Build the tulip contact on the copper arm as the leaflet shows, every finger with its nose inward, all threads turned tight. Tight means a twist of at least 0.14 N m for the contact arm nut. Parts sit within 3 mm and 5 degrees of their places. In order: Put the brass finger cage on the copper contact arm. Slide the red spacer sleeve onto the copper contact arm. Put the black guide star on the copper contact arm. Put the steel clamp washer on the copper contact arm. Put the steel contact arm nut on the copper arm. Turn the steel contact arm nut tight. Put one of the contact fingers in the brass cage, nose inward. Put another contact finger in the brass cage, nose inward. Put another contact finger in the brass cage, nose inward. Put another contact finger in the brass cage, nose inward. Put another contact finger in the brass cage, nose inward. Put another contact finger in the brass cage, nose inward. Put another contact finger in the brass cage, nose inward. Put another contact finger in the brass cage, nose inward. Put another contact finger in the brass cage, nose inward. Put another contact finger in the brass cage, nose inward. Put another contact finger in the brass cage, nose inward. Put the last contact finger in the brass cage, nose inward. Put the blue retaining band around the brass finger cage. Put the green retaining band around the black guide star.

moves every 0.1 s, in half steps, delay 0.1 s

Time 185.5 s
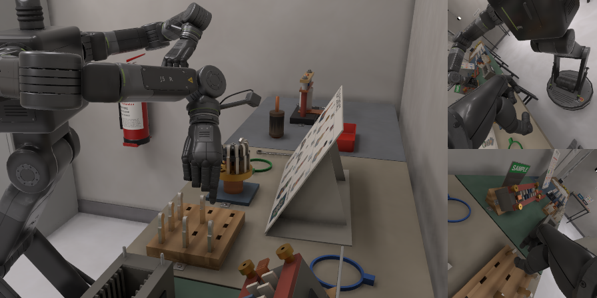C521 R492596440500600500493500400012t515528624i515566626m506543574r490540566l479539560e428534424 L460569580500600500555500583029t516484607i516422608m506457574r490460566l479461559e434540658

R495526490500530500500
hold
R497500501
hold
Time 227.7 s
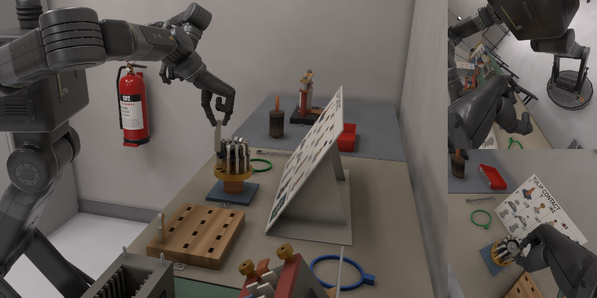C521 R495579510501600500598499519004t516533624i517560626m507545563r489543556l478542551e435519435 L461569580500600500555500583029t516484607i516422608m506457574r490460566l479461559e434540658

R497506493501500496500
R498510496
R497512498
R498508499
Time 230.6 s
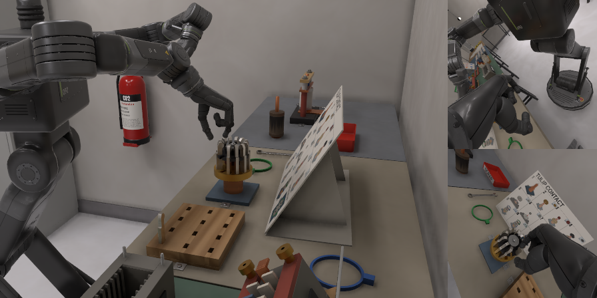C521 R493585504503600501596497527013t515528624i515566625m506545572r490541565l478540557e430523428 L461569580500600500555500583029t516484607i516422608m506457574r490460566l479461559e434540658

R459494392501450503500m500499501r500499501e399522424
R464500398499448502500l500499501
R468510403499446502500m500500501
R464520405499444502500
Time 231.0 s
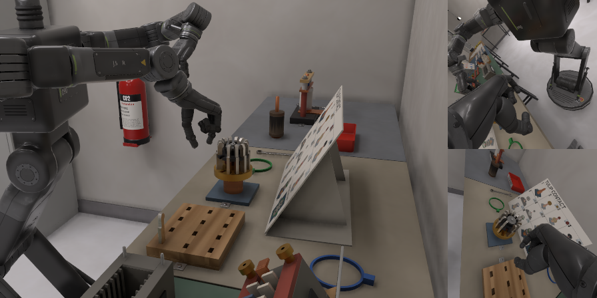C521 R484583482502600501582498557012t515528624i515566625m506544574r490540566l478540558e409528412 L460568579500600500555500583029t516484607i516422608m506457574r490460566l479461559e434540658

R461528403497444501500l501500501
R452538402498448499500
R447546406498454499500
R445554412497460501500
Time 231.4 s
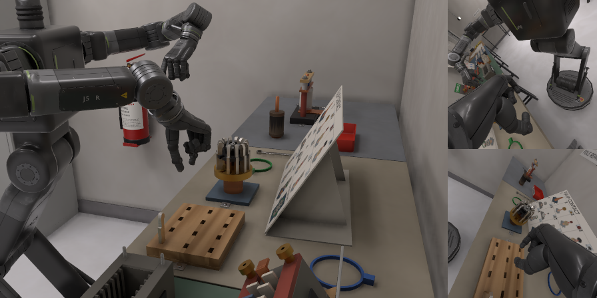C521 R476589462501600501554499584012t515528624i515566625m506544574r490540566l479539559e395537406 L461569580500600500555500583029t516484607i516422608m506457574r490460566l479461559e434540658

R453554426497468501500
R467546452499478502500
R483532475499488502500
R494514491
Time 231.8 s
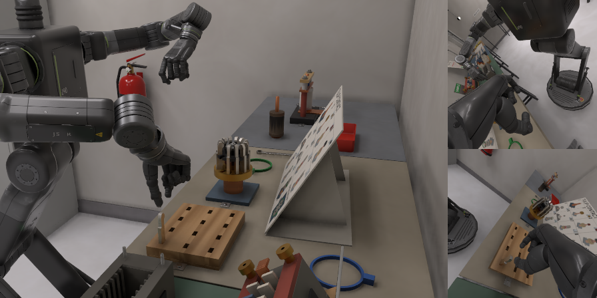C521 R466600446500600501533499594012t515528624i515566625m506544574r490540566l479539560e387541404 L460569579500600500555500583029t516484607i516422608m506457574r490460566l479461559e434540658

hold
R499496502498500499500
hold
hold
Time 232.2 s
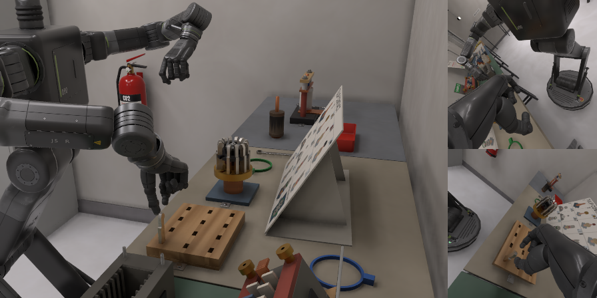C521 R465602444500600500531500595012t515528624i515566625m506544574r490540566l479539560e387541404 L460569580500600500555500583029t516484607i516422608m506457574r490460566l479461559e434540658

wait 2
R499498504
R500498507
R499498504
hold
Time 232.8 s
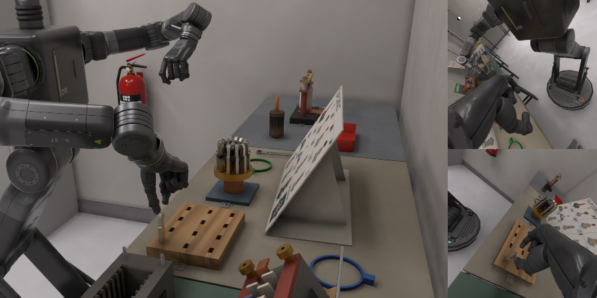C521 R465602445500600500531500595012t515528624i515566625m506544574r490540566l479539560e387541404 L460569579500600500555500583029t516484607i516422608m506457574r490460566l479461559e434540658

hold
R499512502500498500500
R499526502500496500500
R499530502
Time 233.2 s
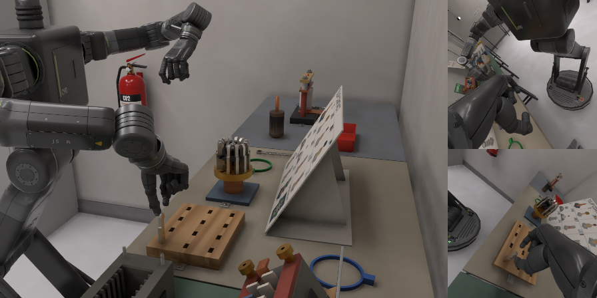C521 R466604445500600500530500595012t515528624i515566625m506544574r490540566l479539560e388541404 L460569579500600500555500583029t516484607i516422608m506457574r490460566l479461559e434540658

R499526502t500502500i500499500
R497514501t500504500i500496500
Rt500504500
Rt500504500i500496500
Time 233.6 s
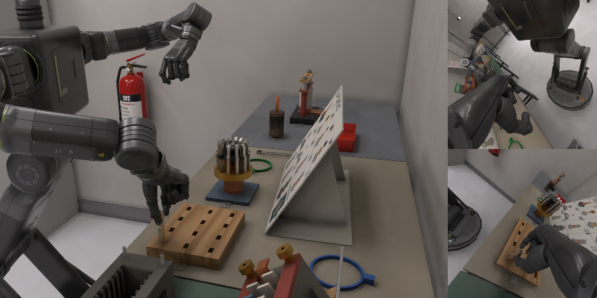C521 R465609445500600500530500596009t515530624i515564625m506544574r490540566l479539560e389542404 L460569579500600500555500583029t516484607i516422608m506457574r490460566l479461559e434540658

Rt500504500i500496500
Rt500504500i500496500
Rt500503499i500497499
Rt501509497i502491497m500500497r500500498l500500498
Rt502515494i503485494r500500497
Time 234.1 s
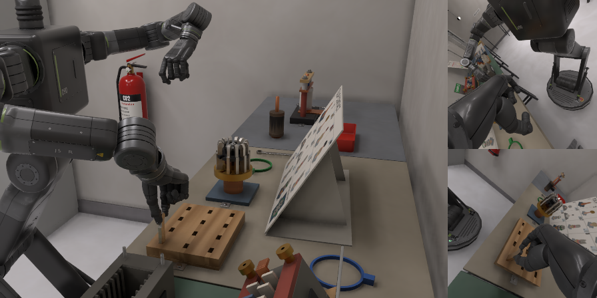C521 R465609445500600500530500595005t515533625i515562626m506544574r490540566l479539560e389542404 L460569579500600500555500583029t516484607i516422608m506457574r490460566l479461559e434540658

Rt501516494i502485494m500500497r500500497l501500497
R499492502t501516495i502484495m500500497r500500497
R499472502i502485495m500500497r500500497l501501498e498488499 Le502500501
R502448508500502500500t502516495m500500497r500500497l500500498
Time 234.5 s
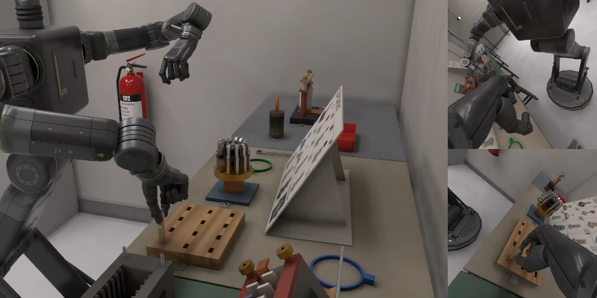C521 R465609445500600500530500595003t515534624i516560625m506544571r490540563l479540556e389542404 L460569579500600500555500583029t516484607i516422608m506457574r490460566l479461559e434540658

R515434536500510500500m500500497r500500497l500500498
R530432567500520500500
R545428592500526500500m500500497r500501497l500501498
R549432604500530500500e556468517
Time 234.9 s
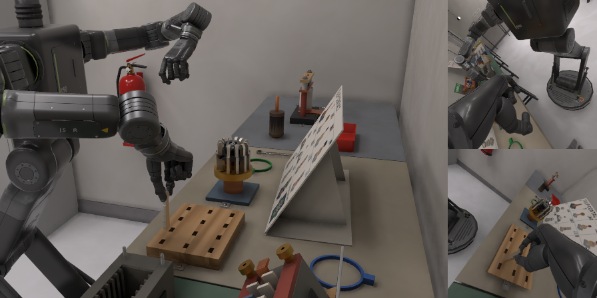C521 R469597452500600500537500593003t515534624i516560625m507544567r490540559l479540554e390539405 L460569579500600500555500583029t516484607i516422608m506457574r490460566l479461559e434540658

R552434610501534498500m500500497l500501498e567462525
R553436609501536498500e570454532
R552438610503534499500m500501498r500501499l500501499
R552440610503532499500
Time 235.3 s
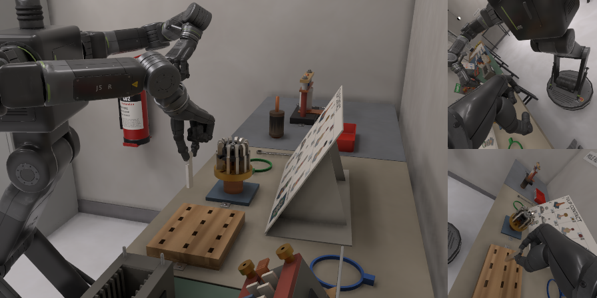C521 R481583474500600500557500582003t515534624i516560625m507544564r490541557l478541552e404531410 L461569580500600500555500583029t516484607i516422608m506457574r490460566l479461559e434540658

R552444610501528498500
R553450609501522498500r500502499e580444571
R544478593501514498500e568458568
R533506574501510498500
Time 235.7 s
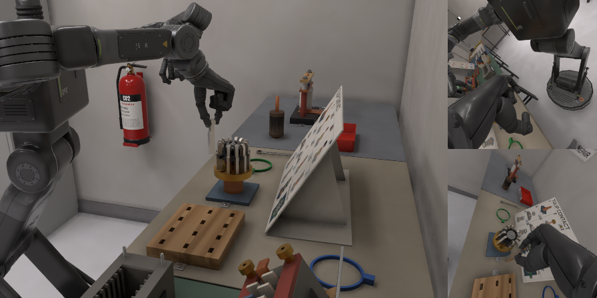C521 R493572497501600501572499569004t515534624i516560625m507545563r490542556l478542551e422520422 L461569580500600500555500583029t516484607i516422608m506457574r490460566l479461559e434540658

R515534539
R503542509
R496528495
R496510495
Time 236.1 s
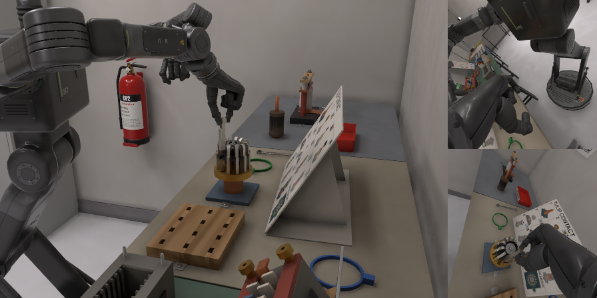C521 R498577507501600501575499566004t515534624i516560625m507545563r490543556l478542551e430519430 L461569580500600500555500583029t516484607i516422608m506457574r490460566l479461559e434540658

hold
hold
hold
hold
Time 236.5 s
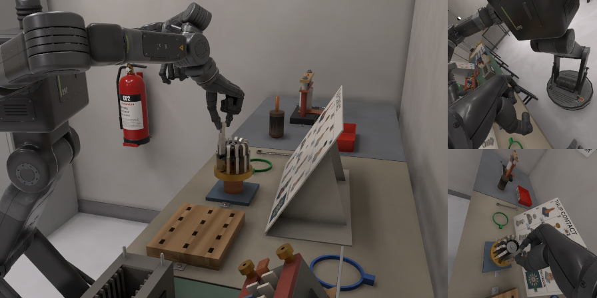C521 R498579506501600501575498566004t515534624i516560625m507545563r490543556l478542551e430520429 L460569580500600500555500583029t516484607i516422608m506457574r490460566l479461559e434540658

hold
R497498498
hold
R497496498
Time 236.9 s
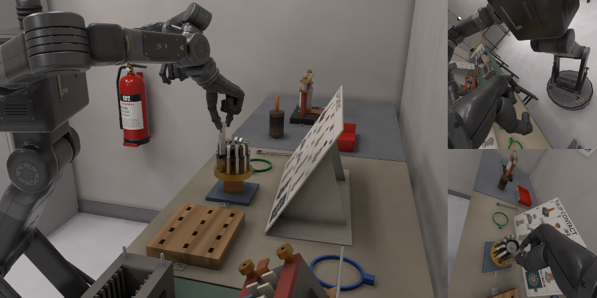C521 R498579506501600501575498566004t515534624i516560625m507545563r490543556l478542551e430520429 L461569580500600500555500583029t516484607i516422608m506457574r490460566l479461559e434540658

hold
hold
R496502499500496500500
R494506501500494500500
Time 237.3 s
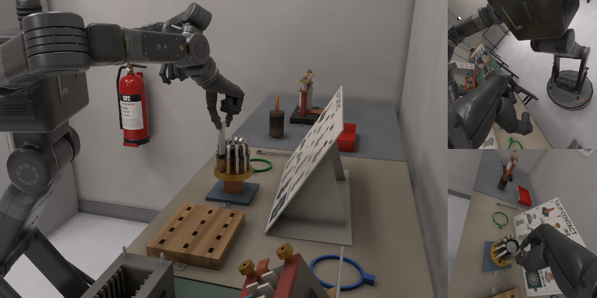C521 R498579506501600501575498566004t515534624i516560625m507545563r490543556l478542551e430520429 L461569580500600500555500583029t516484607i516422608m506457574r490460566l479461559e434540658

R496510499
R497512501500498500500
hold
hold
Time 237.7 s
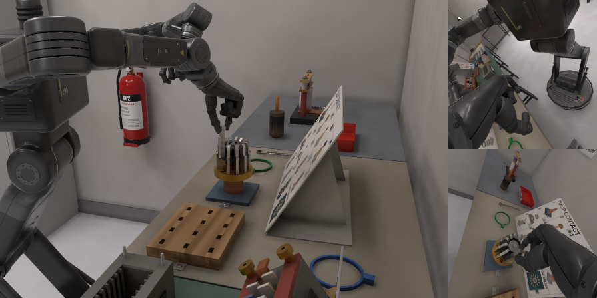C521 R497582506501600501573499568004t515534624i516560625m507545563r490543556l478542551e430521429 L461569580500600500555500583029t516484607i516422608m506457574r490460566l479461559e434540658

hold
R497516501
R499536502e508510505
R500542500e510512507 Le499492502
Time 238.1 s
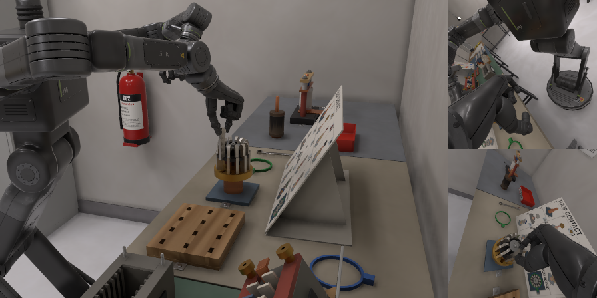C521 R497584507501600501573498568004t515534624i516560625m507545563r490543556l478542551e430522429 L460569580500600500555500583029t516484607i516422608m506457574r490460566l479461559e434540658

R500536500e508516503
R497528501e504512501
R497518501e505508503
R497508501e502502501
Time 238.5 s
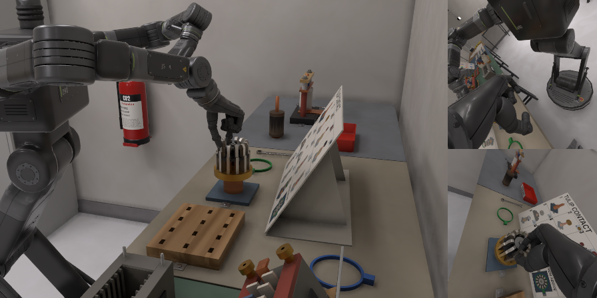C521 R497592507501600501573499568004t515534624i516560625m507545563r490543556l478542551e432525430 L461569580500600500555500583029t516484607i516422608m506457574r490460566l479461559e434539658

hold
hold
hold
R498498499t501508498i501492498
Rt501500500i500499500
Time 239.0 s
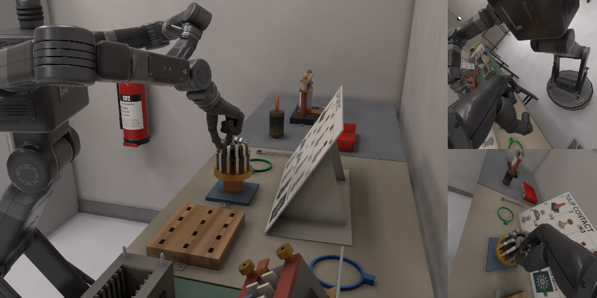C521 R497593507501600501573498568004t515534624i516560625m507545563r490543556l478542551e432525430 L461569580500600500555500583029t516484607i516422608m506457574r490460566l479461559e434539658

Rt500499500i500501500
Rt500499500i500501500
Rt500499500i500502500
hold
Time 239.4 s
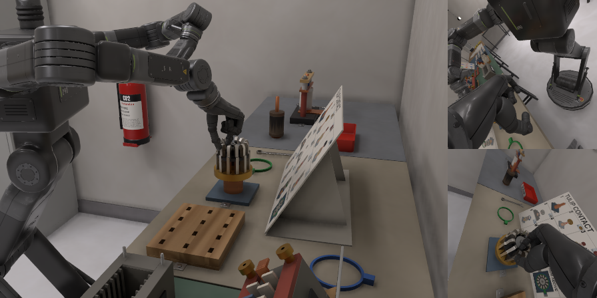C521 R498593507501600501573498568007t515532624i515562626m507545563r490543556l478542551e432525430 L461569580500600500555500583029t516484607i516422608m506457574r490460566l479461559e434539658

hold
Rt500498500m500500502r500499502l500500502
Rm500499507r500498506l501498505
Rm500499505r500499504l500499503
R497488501t500498500i500502500m500499507r500499502l501498505
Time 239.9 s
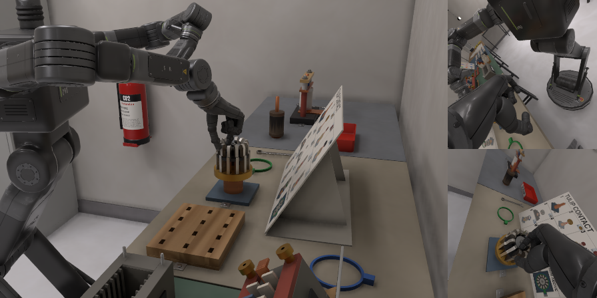C521 R498593507501600501573498568009t515530624i515564626m507545565r490542559l478541553e432525430 L461569580500600500555500583029t516484607i516422608m506457574r490460566l479461559e434539658

R497472501m500500505r500498504
R495460482m499500505
R492458450500504500500l500500502
R488468416500506500500r500500502
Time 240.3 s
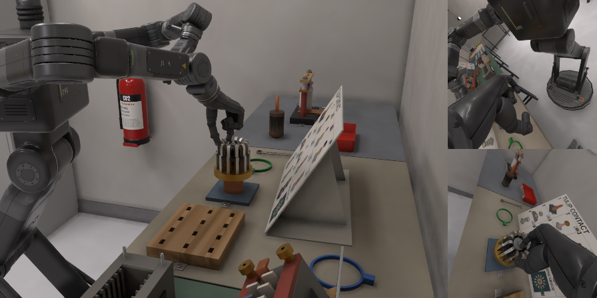C521 R497588506501600501573498568012t515528624i515566626m506544573r491539564l479539558e431524429 L461569580500600500555500583029t516484607i516422608m506457574r490460566l479461559e434539658

R483486391499508502500e435508443
R480510381r500501501e430522442
R475528385499500502500e431532448
R476540408499494502500
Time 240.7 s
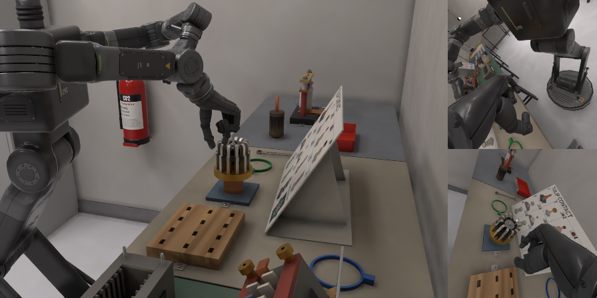C521 R494585485501600501576499565012t515528624i516566626m506544574r491540566l479539560e418526417 L460569580500600500555500583029t516484607i516422608m506457574r490460566l479461559e434539658

R483540441499494502500
R493530471499496502500
R497514491
hold
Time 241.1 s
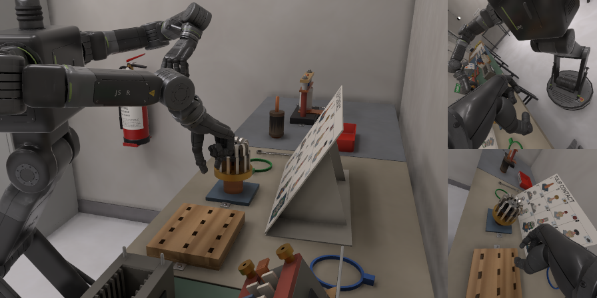C521 R490593471500600500574500567012t515528624i516566626m506544574r491540566l479539560e409532412 L460569579500600500555500583029t516484607i516422608m506457574r490460566l479461559e434539658

hold
hold
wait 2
R498496503
hold
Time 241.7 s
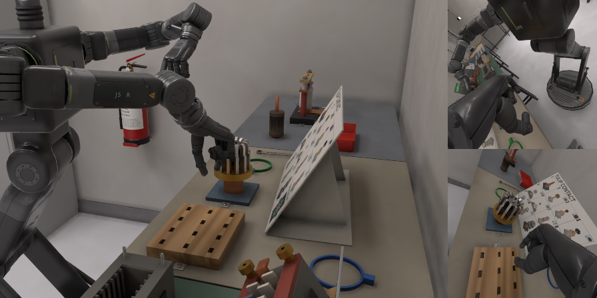C521 R490594470500600500574500567012t515528624i516566626m506544574r491540566l479539560e409532412 L461569580500600500555500583029t516484607i516422608m506457574r490460566l479461559e434539658

hold
R497498501
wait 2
B499494506
B498485517
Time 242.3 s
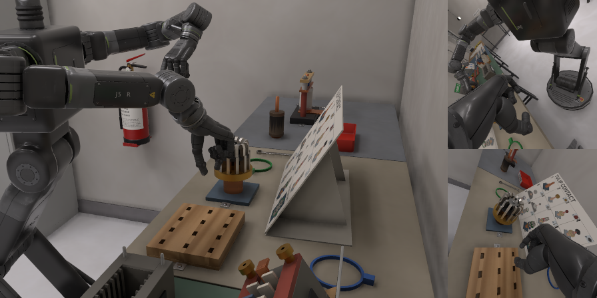C521 R490594471500600500574500567012t515528624i516566626m506544574r491540566l479539560e409532412 L461569580500600500555500583029t516484607i516422608m506457574r490460566l479461559e434539658

B498473530
B497464540
B496455549
B496448557
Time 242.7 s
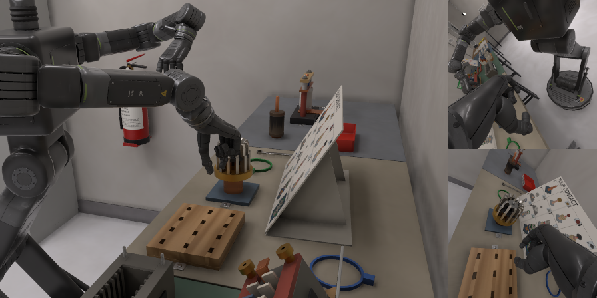C521 R494593471500600500568500573012t515528624i516566626m506544574r491540566l479539560e418532405 L456569577500600500548500588029t516484607i516422608m506457574r490460566l479461559e423539652

B496443563
B496442565
B497441566
B497443564
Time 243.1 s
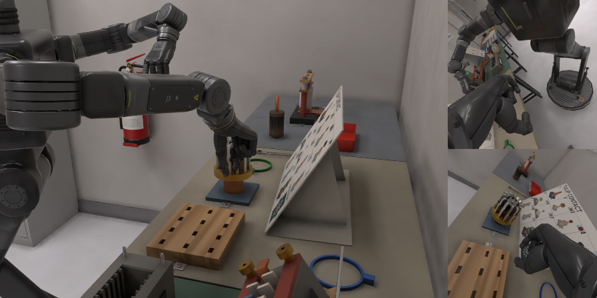C521 R503593469500600500554500584012t515528624i516566626m506544574r491540566l479539560e441532391 L446569567500600500531500595029t516484607i516422608m506457574r490460566l479461559e400539635

B497446561
B496452554
B497460545
B497470533
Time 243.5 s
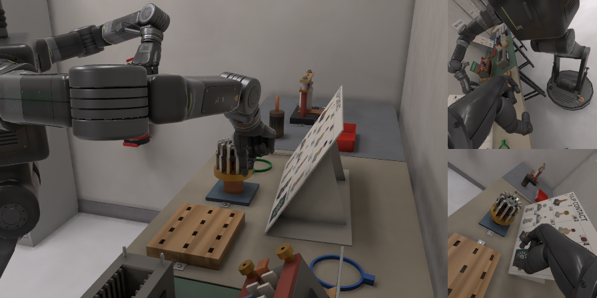C521 R512594470500600500538500593012t515528624i516566626m506544574r491540566l479539560e465532383 L439569556500600500514500599029t516484607i516422608m506457574r490460566l479461559e380539615

B498479523
B499490511
hold
hold
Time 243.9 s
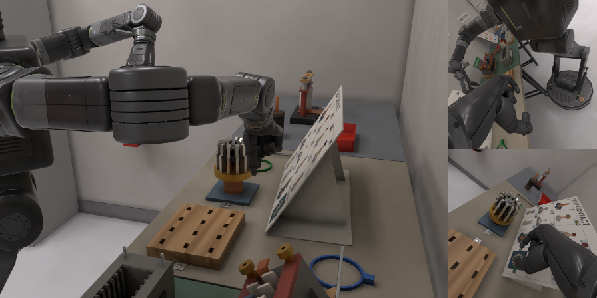C521 R516594471500600500531500595012t515528624i516566626m506544574r491540566l479539560e475532381 L436569551500600500506500600029t516484607i516422608m506457574r490460566l479461559e373540606

hold
hold
hold
R501494472501502498500t500498500i499501500
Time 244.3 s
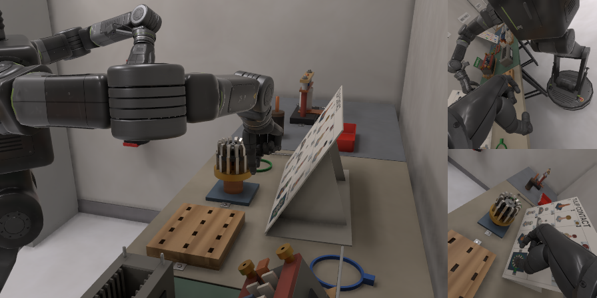C521 R516593472500600500531500595012t515528624i516566626m506544574r491540566l479539560e475532381 L436569552500600500507500600029t516484607i516422608m506457574r490460566l479461559e374539606

R506488447499504497500 L497498501
R511488417498506496500t500499500
R516494396498506496500
R527502386499506494500
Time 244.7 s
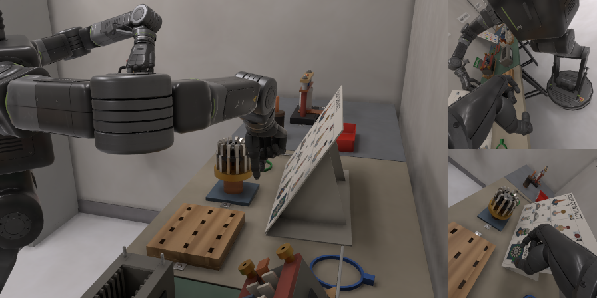C521 R518592462501600499534500594014t515527624i515567626m506544574r491540566l479539560e469534373 L436569552500600500507500600029t516484607i516422608m506457574r490460566l479461559e374539606

R540510388499508494500
R561522403498508496500
R578530424496506495500e504502505
R593540446496506495500e527496525
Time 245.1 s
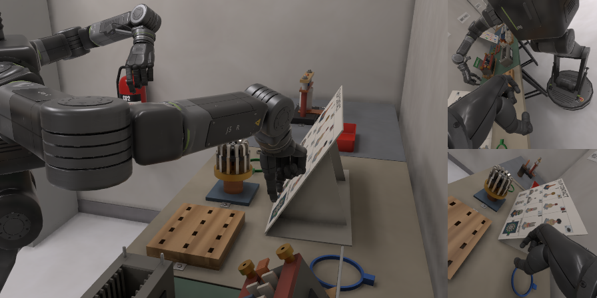C521 R526595438505600499539499592014t515527624i515567626m506544574r491540566l479539560e460539364 L436568551500600500507500600029t516484607i516422608m506457574r490460566l479461559e374539606

R602542464497506493500e544498543
R605548471497506493500e554504557
R602548471497504493500
R593548463497504493500
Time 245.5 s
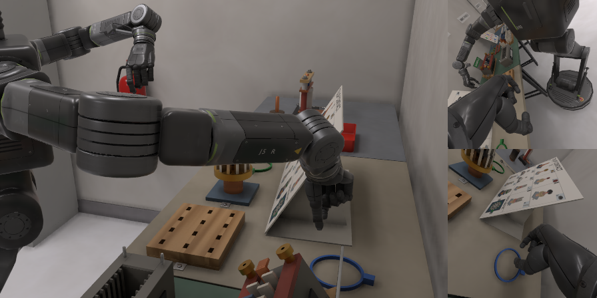C521 R547604428508600496542500591014t515527624i515567626m506544574r491540566l479539560e469539372 L436569552500600500507500600029t516484607i516422608m506457574r490460566l479461559e374539606

R581548457497504493500
R551544462499504494500
R524536475499504494500
R506520487
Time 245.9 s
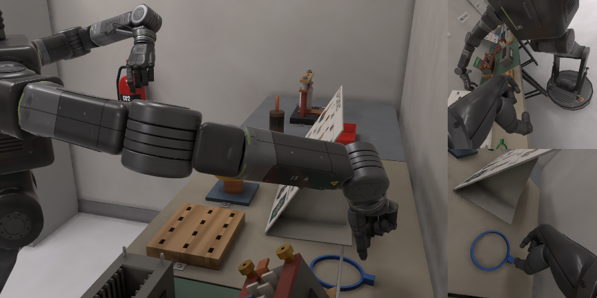C521 R564615419511599495545500589014t515527624i515567626m506544574r491540566l479539560e478546384 L436569552500600500507500600029t516484607i516422608m506457574r490460566l479461559e374539606

hold
hold
hold
hold
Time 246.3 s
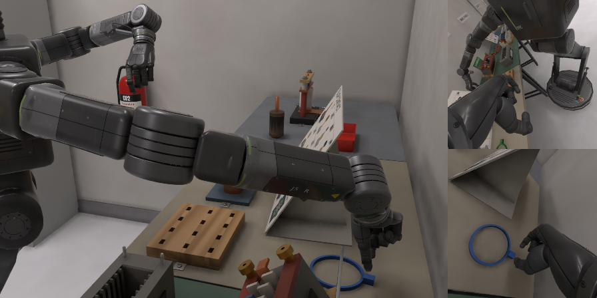C521 R566618418513599494546499589014t515527624i515567626m506544574r491540566l479539560e478548385 L436569552500600500507500600029t516484607i516422608m506457574r490460566l479461559e374539606

hold
R496496502
R498496503
hold
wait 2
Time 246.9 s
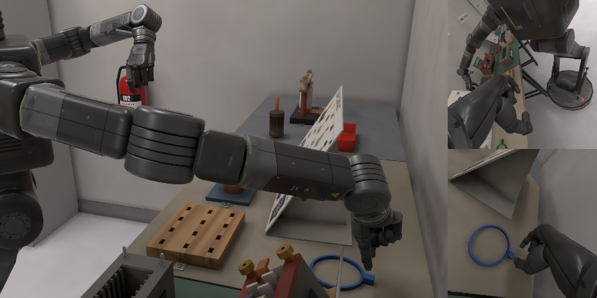C521 R566618418513599494546499589014t515527624i515567626m506544574r491540566l479539560e478548385 L436569551500600500507500600029t516484607i516422608m506457574r490460566l479461559e374539606

R497518501
R498540499499500502500
R501548498
R503540499t500503500i500496500
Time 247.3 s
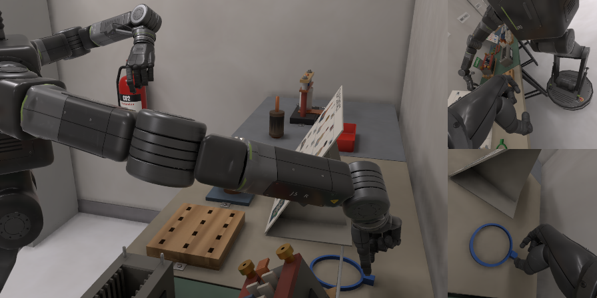C521 R566622418512599494546500589014t515527624i515567626m506544574r491540566l479539560e479550387 L436569551500600500507500600029t516484607i516422608m506457574r490460566l479461559e374539606

R500524500t500505500i500494500
Rt500505500i501493500
Rt500504500i501493500
Rt500504500i501493500
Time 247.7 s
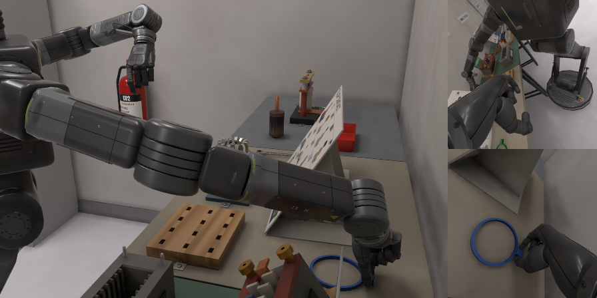C521 R566628418512599494546500589007t515531624i515562626m506544574r491540566l479539560e480554390 L436569552500600500507500600029t516484607i516422608m506457574r490460566l479461559e374539606

Rt500501500i500497499
Rt502516495i503482493m500500499r500500499l500500499
Rt504531486i506469484m501500497r500500497l501500497
R497494501t506541477i509461475
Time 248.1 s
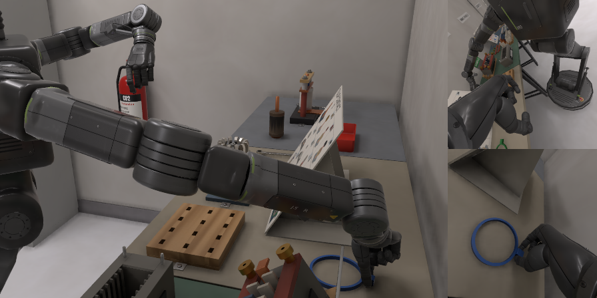C521 R566628418512599494546500589004t515532625i516558626m506544574r491540565l479539559e480554390 L436569552500600500507500600029t516484607i516422608m506457574r490460566l479461559e374539606

R497482501m500500497r500500497l501500497
R497466501i509460475m500500497r500500497
R497446501m500500497l500500498e499466487
R498426503t505539479m500500497r499500497l500500498e498458484
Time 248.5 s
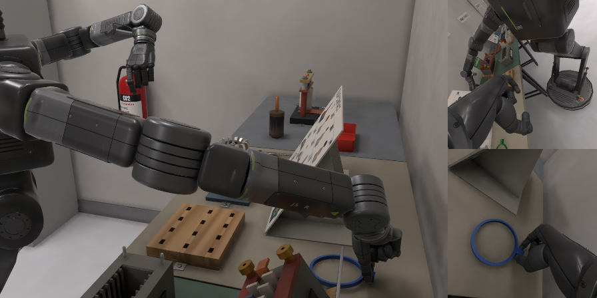C521 R566625418512599494546500589002t515535624i516558626m506544570r491540561l479539556e480553388 L436569551500600500507500600029t516484607i516422608m506457574r490460566l479461559e374539606

R498398503e490448479
R493378503m500500497r500501497l500501498e488444475
R494366506500504500500e489442481
R491368506499506502500m500500497l500501498e490448486
